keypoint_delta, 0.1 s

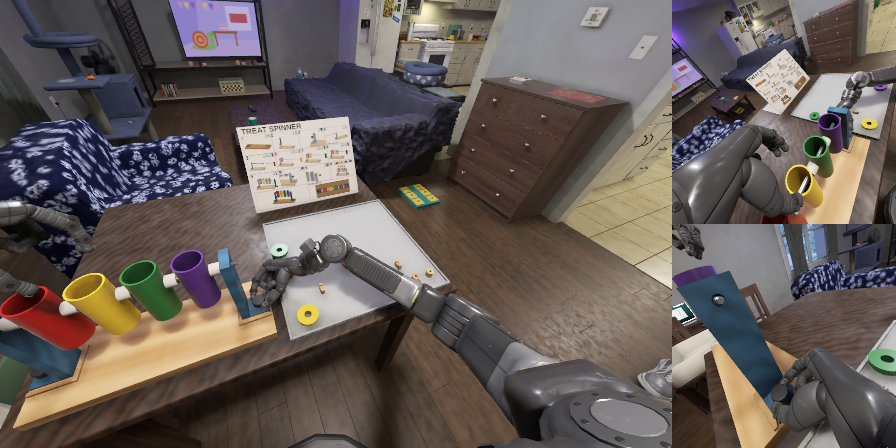R -165 528 311, -47 58 -67, -82 0 57, 10, tips 15 29 124, 15 65 124, 6 43 72, -10 40 63, -21 39 57. L -391 287 218, 24 97 -1, -23 5 -97, 60, tips 15 -9 125, 24 -84 126, 6 -85 126, -10 -40 66, -22 -39 60. Base. Head -21 37. Camera 579, 2 67 75, 100 -4 0

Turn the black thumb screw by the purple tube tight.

R508501495475500516494500507t505539481i507464482m500500497r500500498l501500498 L500500500499500496501500505t500500500i500500500m500500500r500500500l500500500 B500500500
